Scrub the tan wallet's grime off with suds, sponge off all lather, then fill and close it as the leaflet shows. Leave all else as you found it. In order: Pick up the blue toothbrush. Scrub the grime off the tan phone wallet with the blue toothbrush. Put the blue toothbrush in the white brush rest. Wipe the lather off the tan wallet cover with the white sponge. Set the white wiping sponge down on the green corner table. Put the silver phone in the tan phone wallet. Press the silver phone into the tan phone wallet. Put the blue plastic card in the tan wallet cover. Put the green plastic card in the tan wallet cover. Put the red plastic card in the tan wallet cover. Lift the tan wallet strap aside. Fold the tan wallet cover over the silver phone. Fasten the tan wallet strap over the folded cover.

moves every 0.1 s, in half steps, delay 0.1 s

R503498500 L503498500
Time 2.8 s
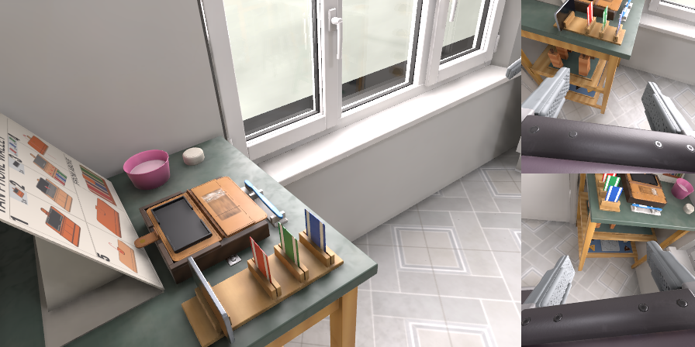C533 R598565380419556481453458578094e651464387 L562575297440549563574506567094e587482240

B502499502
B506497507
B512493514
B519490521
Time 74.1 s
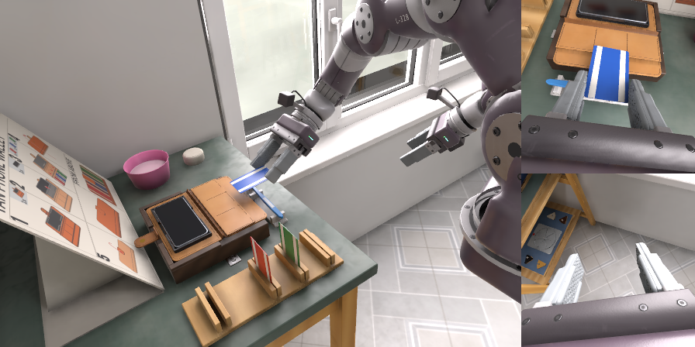C533 R576628444439571534548499588069e611517426 L486606405429555456449502586053e541529379

hold
hold
L500514500
L501526501501500499500
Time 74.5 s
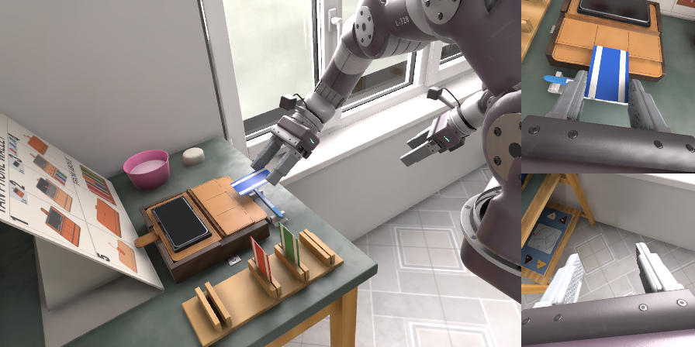C533 R576628444439571534548499588069e611517426 L486606405429556457448501586053e541530379

L500524500
L497514497
Re499500501 L494508492500500503500e499520492
L491506489499500504500
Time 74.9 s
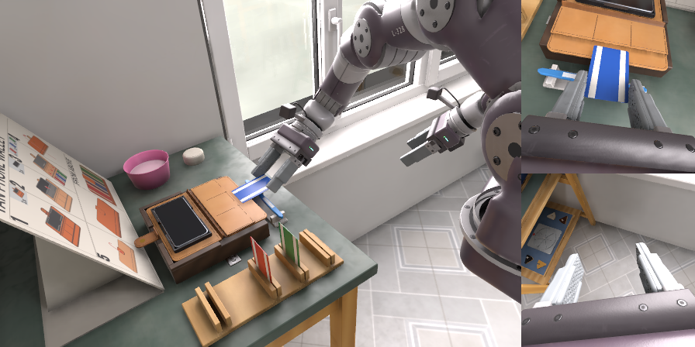C533 R576628444439571534548499588069e611517426 L486611405429556457448500586053e541533380

L487504488497500503500
L481502488497500503500
L476502484498500506500
L475502483498500506500
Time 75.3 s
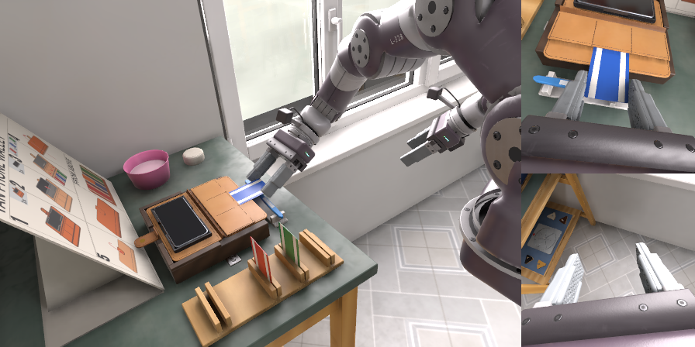C533 R576628444439571534548499588069e611517427 L482612403427553456448500586053e540537378

L482500487
L491498492499500501513
hold
hold
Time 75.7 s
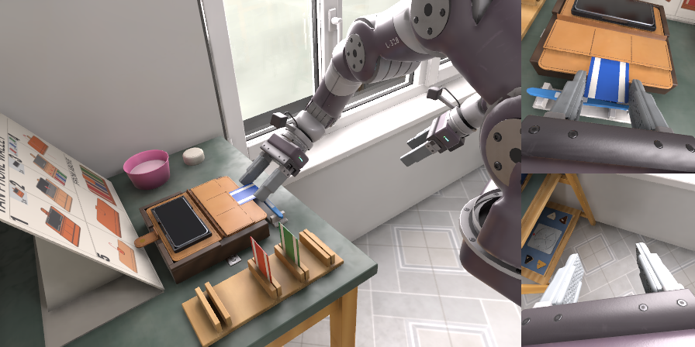C533 R576628444439571534548499588069e611517427 L479612401426550455448501586066e538538378

hold
L503498500500500503500
L523494510496500507500
L541492520491500510500
L534494516491500513500
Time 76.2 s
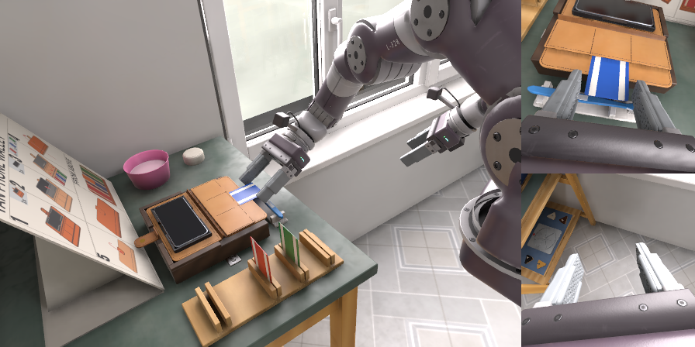C533 R576628444439571534548499588069e611517427 L481612402425548455448500586066e540539379

L516496506492500515500
L504498501495500509500
L501498499
L500498497
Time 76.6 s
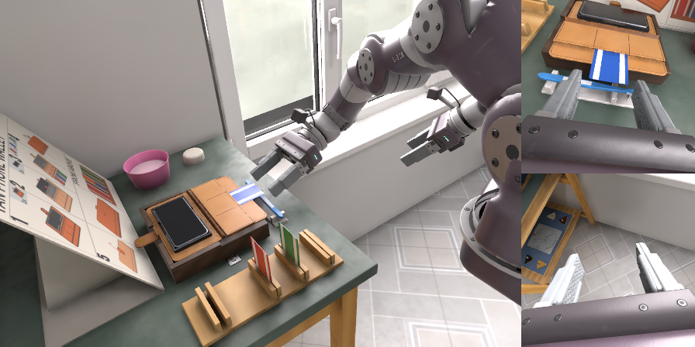C533 R576628444439571534548499588069e611517427 L486611404421539452448501585066e543545381

L500498497500500500468
hold
hold
hold
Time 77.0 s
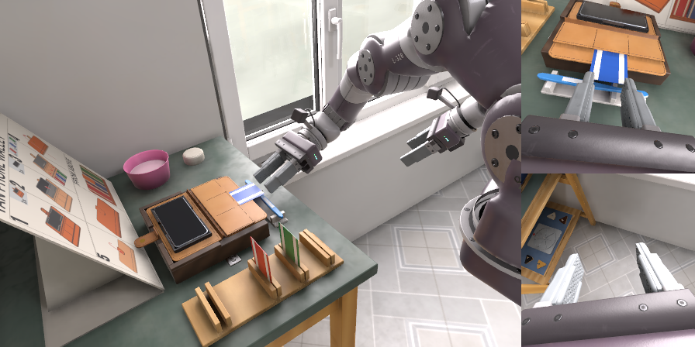C533 R576628444439571534548499588069e611517427 L486611405421538452448501585034e543545381

L498498496
L490498491
L478500483
L470500479503500497500
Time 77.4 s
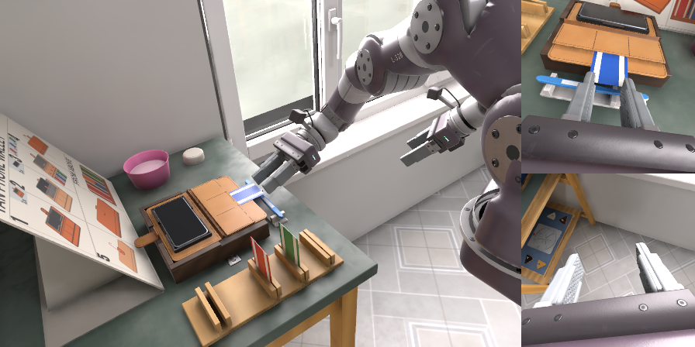C533 R576628444439571534548499588069e611517427 L484611403421538452448501585034e543545381

L468498479505500494500
L473498482506500490500
L479498484506500490500
L485496490508500488500
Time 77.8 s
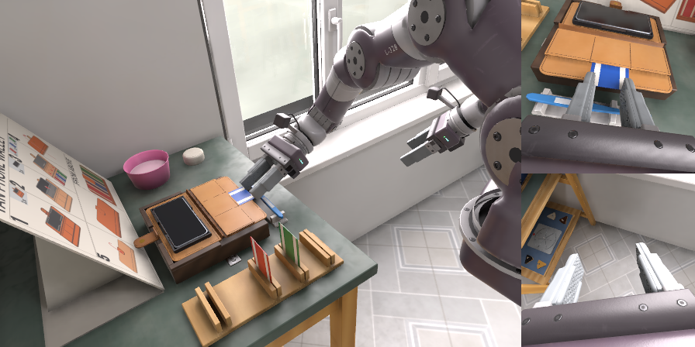C533 R576628444439571534548499588069e611517427 L478611399424544453448501586034e539541379

L488496492506500490500
L496496496504500493500
hold
L497500497
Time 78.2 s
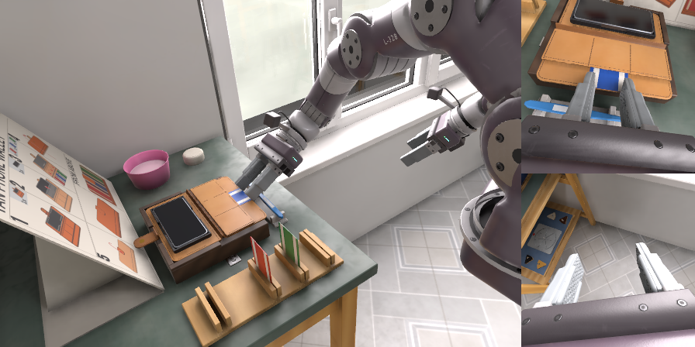C533 R576628444439571534548499588069e611517427 L476611399427551455448501585034e536536377

hold
hold
L503494500
L510484501497504497503
L515464489482516484500
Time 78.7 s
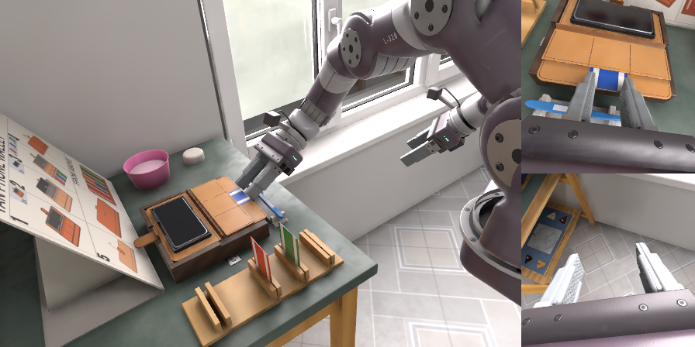C533 R576628444439571534548499588069e611517427 L476610399427551455448501586034e536535377

L518448476466530470505
L520454465454540459500
L523470459446546452504
L524480457445552451500
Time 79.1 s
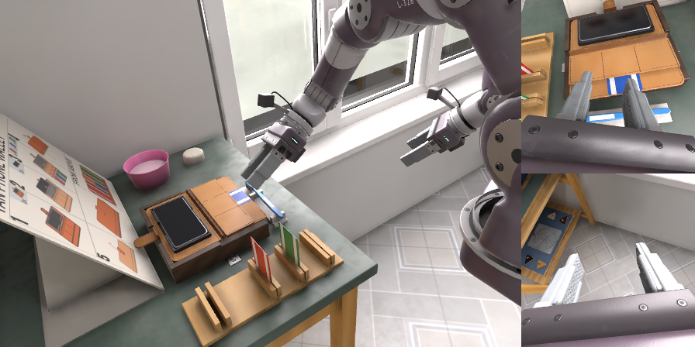C533 R576628444439571534548499588069e611517427 L481602393429557458475535590045e538522373

L524484457446554450505
L524484455447556451500
L524484455449558452504
L526484456450560453500
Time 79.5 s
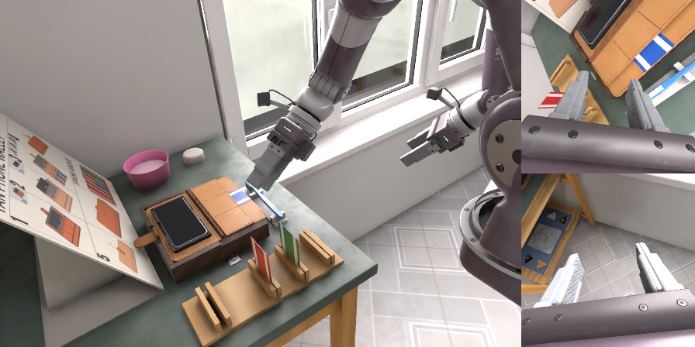C533 R576628444439571534548499588069e611517427 L486598384435566462529568568054e539509367

L526484456450560453504
L526484456452562455500
L526484456453564456504
L526484456458566457500
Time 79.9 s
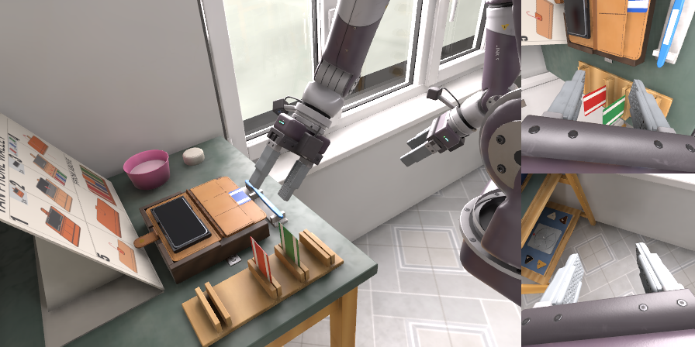C533 R576628444439571534548499588069e611517427 L491595375442574465574566517062e540498360

L526484456459568459504
L526484456459570459500
L526484456461570460504
L526488456464572460500
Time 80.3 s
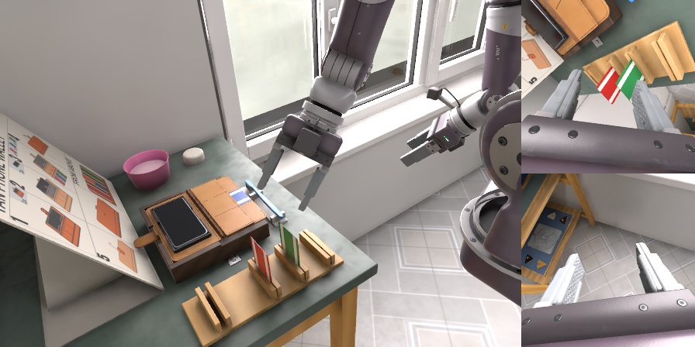C533 R576628444439571534548499588069e611517427 L497592366449581469583536458070e541488352

L524492457467570462500
L519508466473558471500
L514524478480542480500
L508520488491522489500
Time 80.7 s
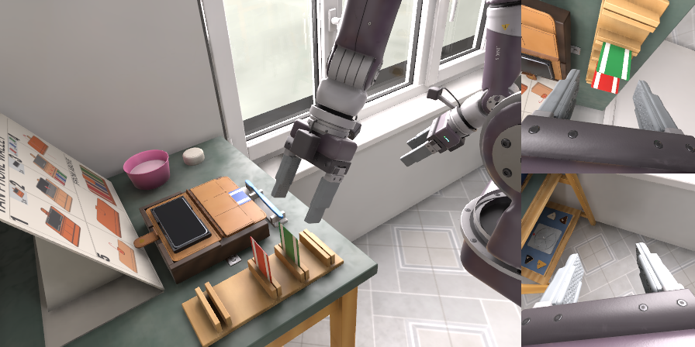C533 R576628444439571534548499588069e611517427 L502593358457586473558504418070e542481346

L502506494498506496503
hold
hold
L501498499
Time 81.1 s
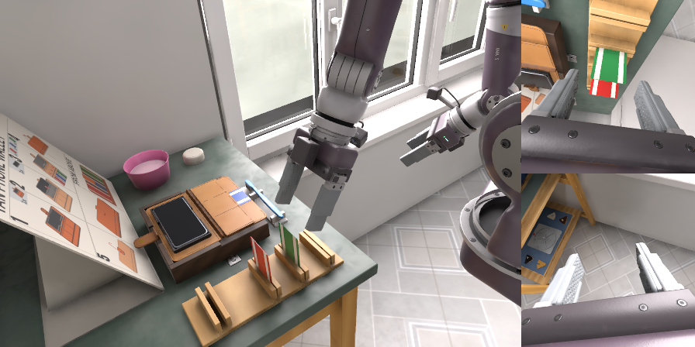C533 R576628444439571534548499588069e611517427 L502595357458587474553500415073e541482347

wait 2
L492524491499500501497
L482546484499500501493
L481546483
L485534487
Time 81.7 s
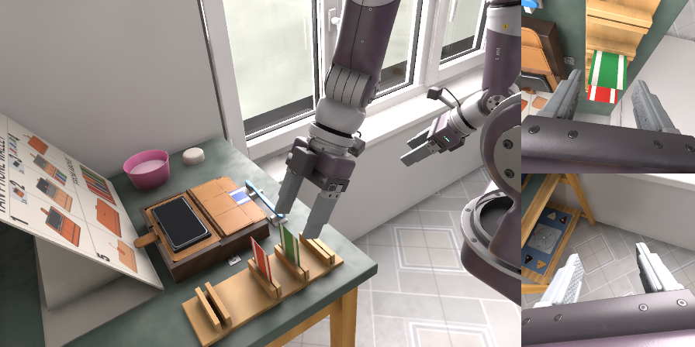C533 R576628444439571534548499588069e611517427 L501600355457586473553499415066e538486349

L493516493
hold
L501498499
L501498499500500500496
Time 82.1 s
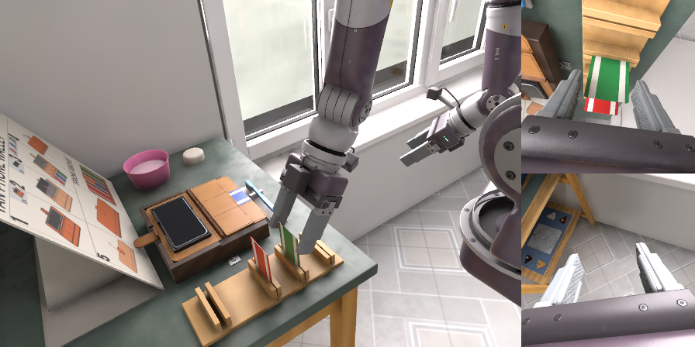C533 R576628444439571534548499588069e611517427 L499604354457586473553500415066e536490350

hold
hold
L500500497500500500488
hold
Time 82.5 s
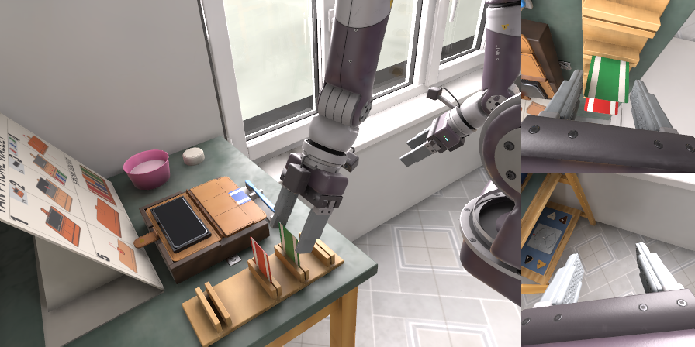C533 R576628444439571534548499588069e611517427 L499604354458586473553499415062e536489350

hold
hold
L501488499
L501474499
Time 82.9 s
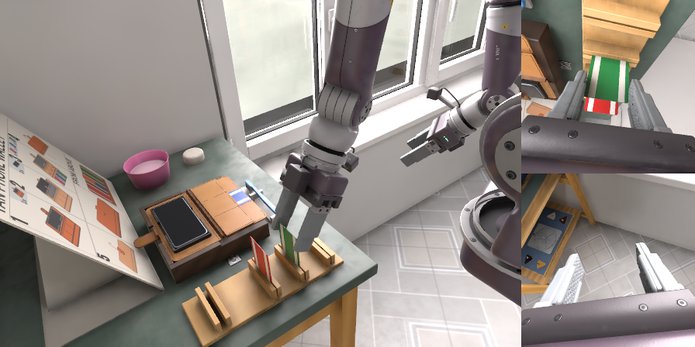C533 R576628444439571534548499588069e611517427 L499604354458586473553499415053e536489350

L501456499
L499442501503496503500
L493432517515472516500
L487430536526448531500
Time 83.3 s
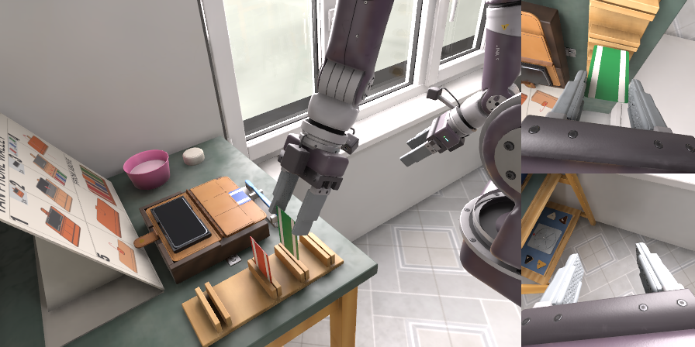C533 R576628444439571534548499588069e611517427 L498594355456586474556503417053e538483346

L481444558533436538500
L476462572539434540500
L476474578542436540500
L476482578546436538500
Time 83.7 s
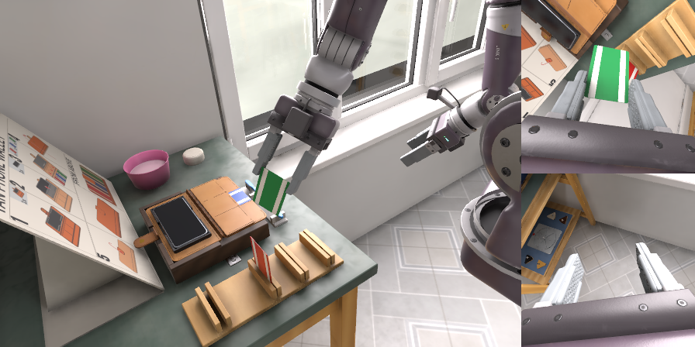C533 R576628444439571534548499588069e611517427 L493583368446579472581540457053e542481347

L476488575549436538500
L476494575549438538500
L478498576549438538500
L479500575549438538500
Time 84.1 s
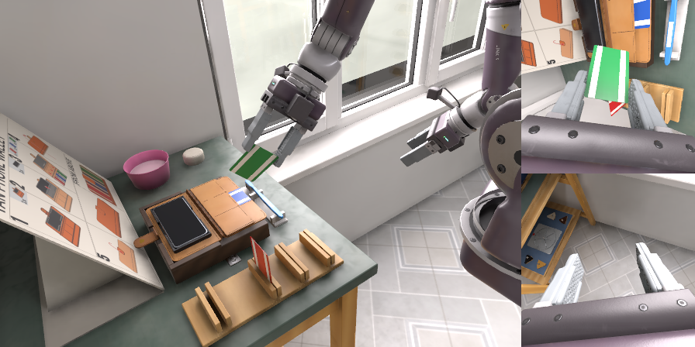C533 R576628444439571534548499588069e611517427 L488581385438573471572568515053e542488356

L479508572550440537500
L479518569552442538500
L480530562553442539500
L482540556555442538500
